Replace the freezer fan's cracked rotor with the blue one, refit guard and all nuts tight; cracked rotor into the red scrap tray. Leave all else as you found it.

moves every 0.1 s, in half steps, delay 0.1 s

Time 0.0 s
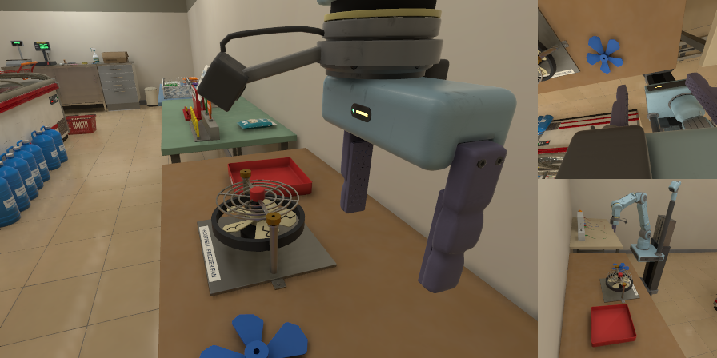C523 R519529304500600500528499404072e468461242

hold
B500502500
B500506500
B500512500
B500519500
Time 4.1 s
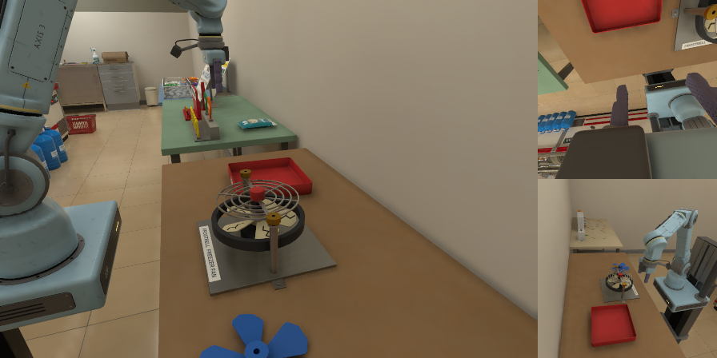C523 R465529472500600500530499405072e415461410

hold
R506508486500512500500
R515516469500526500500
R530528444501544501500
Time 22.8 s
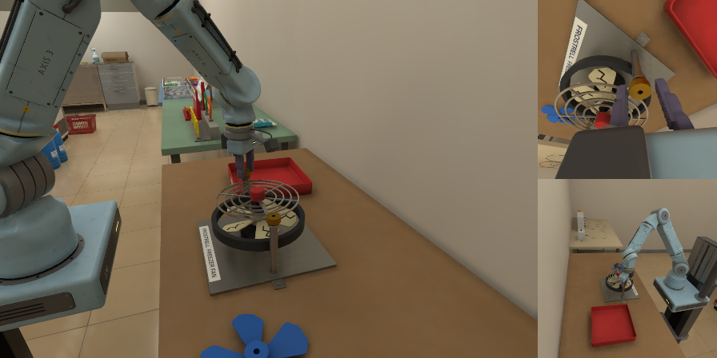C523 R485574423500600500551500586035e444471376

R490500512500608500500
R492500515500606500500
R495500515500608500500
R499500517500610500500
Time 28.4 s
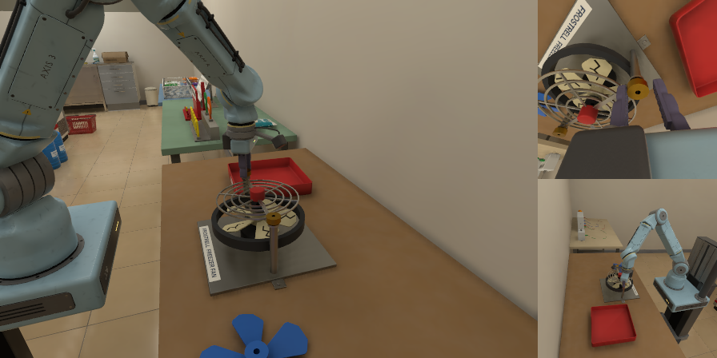C523 R486574423500600500516500599035e446473373

hold
hold
R493500498500538500500
R489500497500574500500
R486500502501594501500
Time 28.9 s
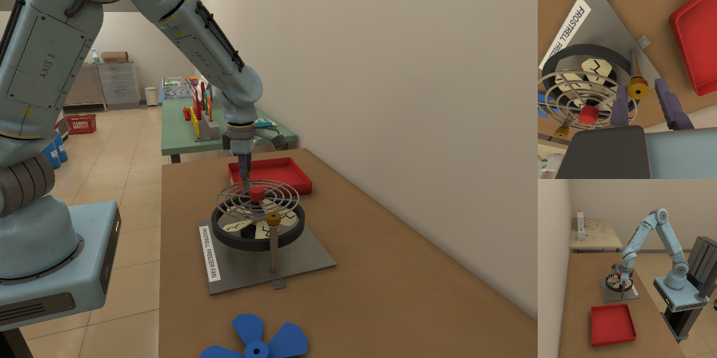C523 R486574423501600500534500594035e444471375

R487502507501602501500
R490500512500608500500
R491498514499608501500
R495500515500608500500
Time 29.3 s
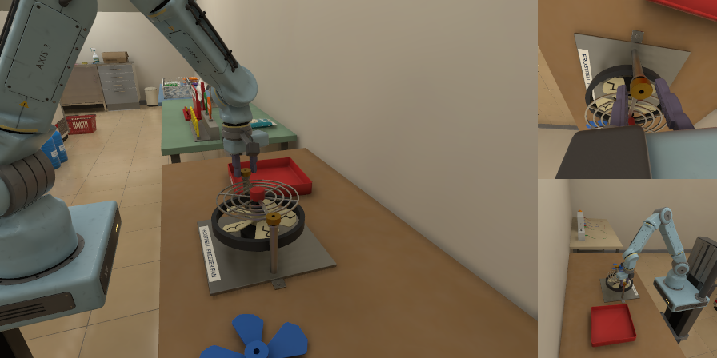C523 R483574424500600500590500543035e439468383

R498500515500610500500
R501500518500614500500
R505500517500610500500
R509500513500612500500
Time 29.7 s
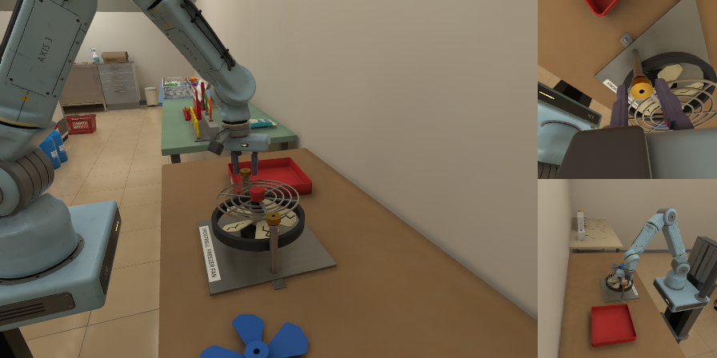C523 R483574428500600500593500462035e437467392

R511500512501616501500
R515500510501618501500
R517500506499618501500
R517500503499618501500e498504530
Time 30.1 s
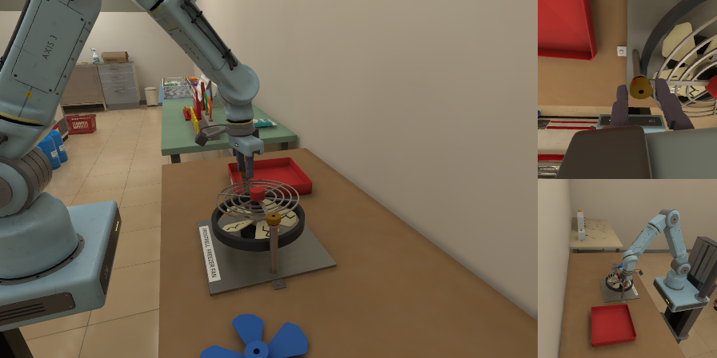C523 R486574430500600500530500405035e435467399

R517500501500616500500e498504524
R517502495500618500500
R514502492501620501500
R513500488501618501500
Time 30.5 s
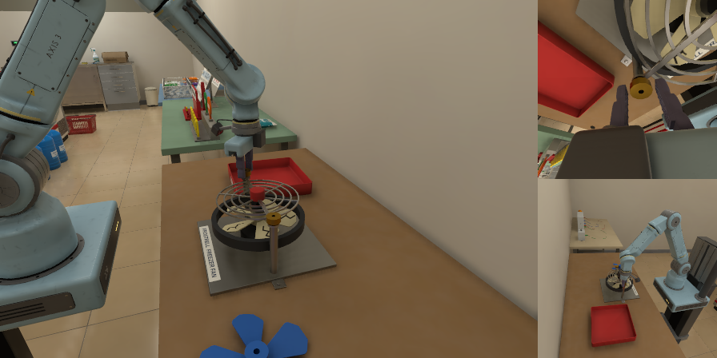C523 R489574430500600500454500411035e434468404

R510500485500618500500
R505500485500618500500
R502500485501616501500
R499500482501616501500
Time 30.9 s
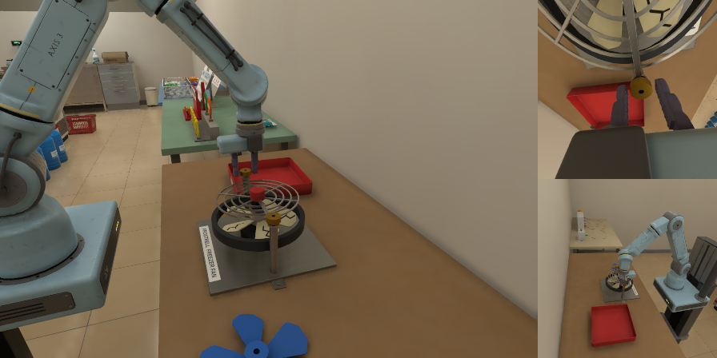C523 R491574427501600500402501480035e432469410

R495500483499616501500
R491500487499610501500
R490500493500598500500
R490500498500570500481
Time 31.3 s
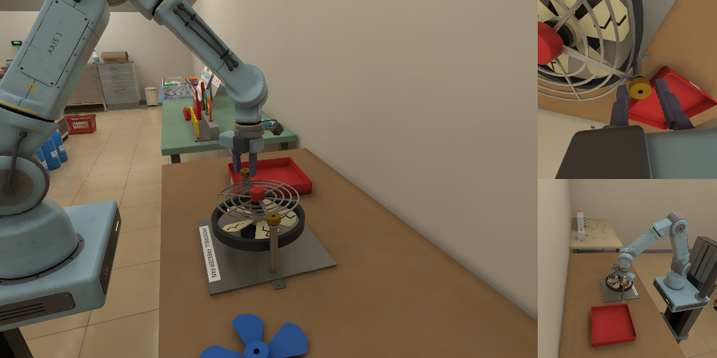C523 R490574424500600500428500569035e428470418

R493500501500534500500
R497500503500506500500
R499500501500494500500
R500500503500478500500
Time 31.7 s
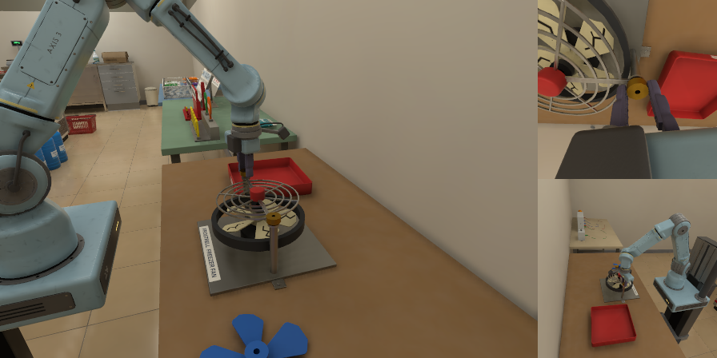C523 R489574424500600500445500584025e427470419

R503500503500452500500
R504500507500426500500
R505500509500402500500
R502500511500386500500
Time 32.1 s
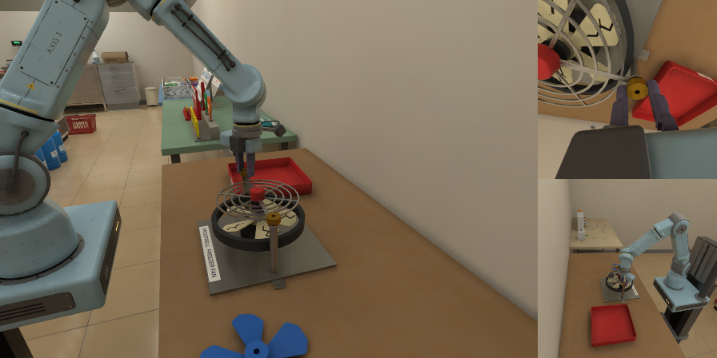C523 R490574425500600500416500554025e429469415

R501500513500382500500
R498500513501382499500e517496462
R495500513501380499500e516496461
R494500511501382499500
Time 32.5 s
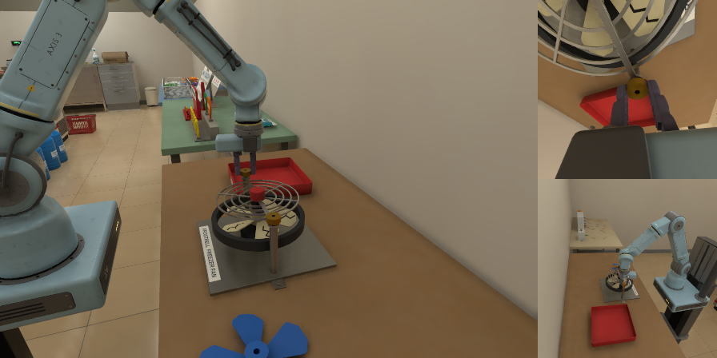C523 R490574427500600500402500479025e432468410

R493500510501382499500
R490500507501380499500
R488500505501380499500
R489500502501382499500
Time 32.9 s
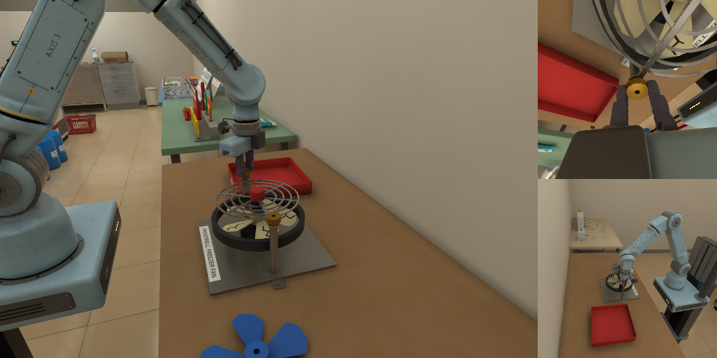C523 R488574429500600500455500411025e434468403

R489500500501384499500
R489500497501380499500
R489500494501380499500
R490500493501382499500
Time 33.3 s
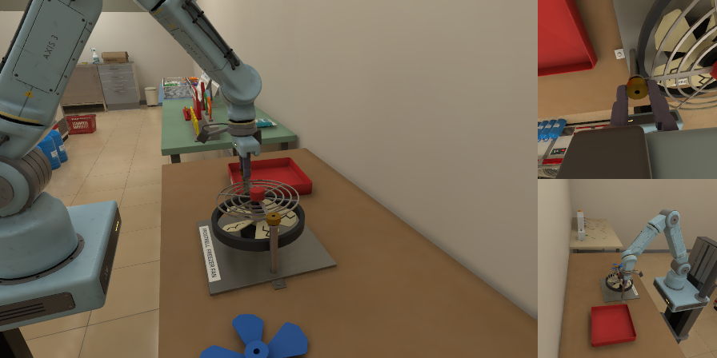C523 R485574429500600500552500414025e436467395

R495498491501386499500
R496498490501386499500
R498498489501386499500
R500496489501388499500
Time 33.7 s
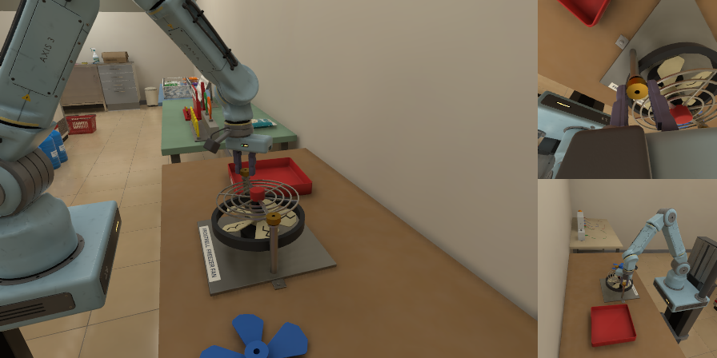C523 R484574427500600500599500483025e438468387

R502496490501390499500
R505496490501394499500e517508460
R504494493501404499500e517510462
R506494495501420499500
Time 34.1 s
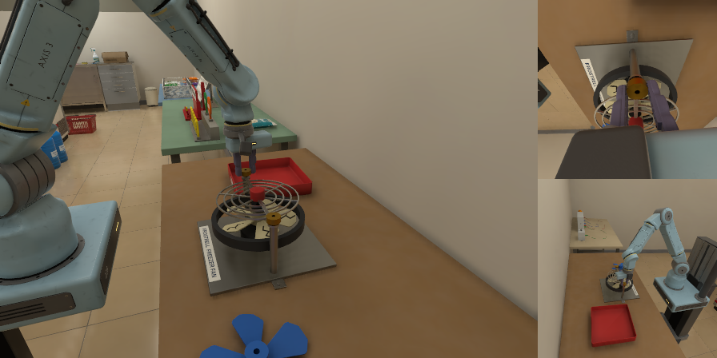C523 R484574424500600500585500553025e441469381

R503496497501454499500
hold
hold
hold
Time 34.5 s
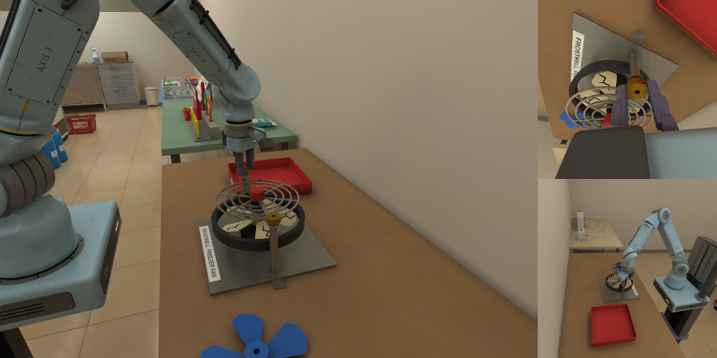C523 R485573424501600500559499581025e443470377

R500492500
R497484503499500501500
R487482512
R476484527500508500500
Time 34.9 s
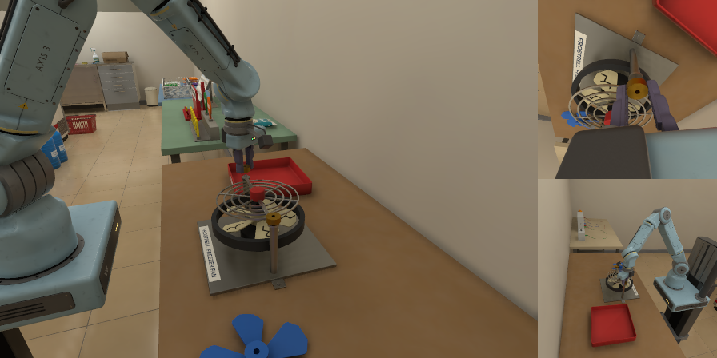C523 R485571424500600500559500581025e442469377

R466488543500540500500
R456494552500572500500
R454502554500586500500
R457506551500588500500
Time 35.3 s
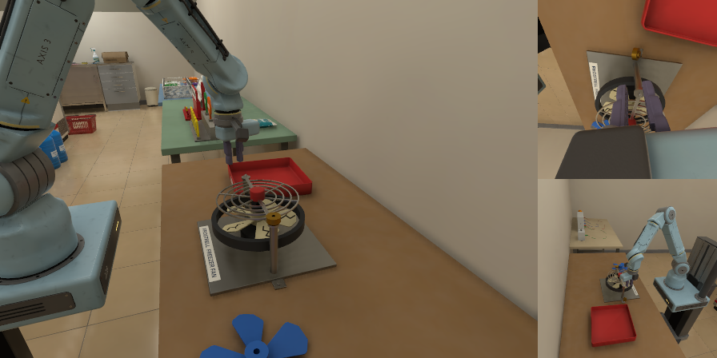C523 R475569435500600500589500546016e436466387

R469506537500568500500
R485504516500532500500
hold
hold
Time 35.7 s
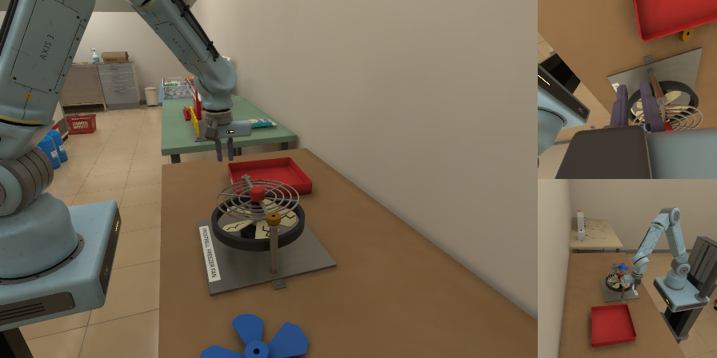C523 R471570440500600500599500517016e434465392

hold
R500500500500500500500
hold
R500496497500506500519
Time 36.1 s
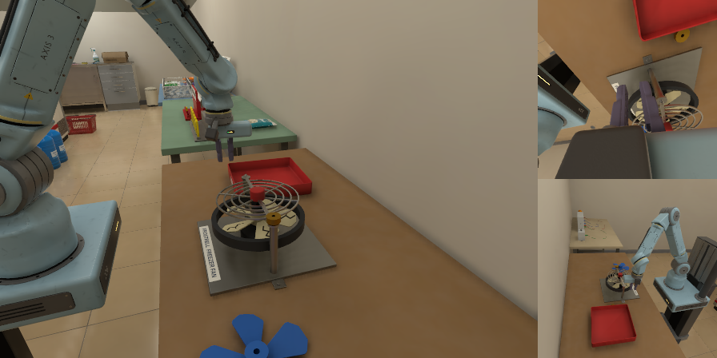C523 R472570440500600500598500517016e434465392

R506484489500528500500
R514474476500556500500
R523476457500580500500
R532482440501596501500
